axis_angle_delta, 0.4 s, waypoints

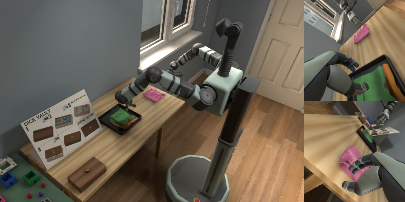R 522 -179 39, -1 17 -99, 6 98 16, 27, tips 13 20 104, 20 59 105, 5 59 105, -8 34 55. L 518 291 143, 3 -8 -100, -34 94 -9, 40, tips 13 -13 104, 20 -66 105, 5 -66 105, -9 -33 55. Base. Camera -263 1276 1194, 41 -67 -62, -82 -57 8

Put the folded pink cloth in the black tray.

right position: 1.3 -1.7 1.9; rotation: -0.22 0.06 -0.97 2.0; gripper: 2.7; thumb: 0.0 0.0 0.0; index: 0.0 0.0 0.0; middle: 0.0 0.0 0.0; ring: 0.0 0.0 -0.1
left gripper: 4.0; thumb: 0.0 0.0 0.0; index: 0.0 0.0 0.0; middle: 0.0 0.1 0.0; ring: 0.0 0.0 0.0
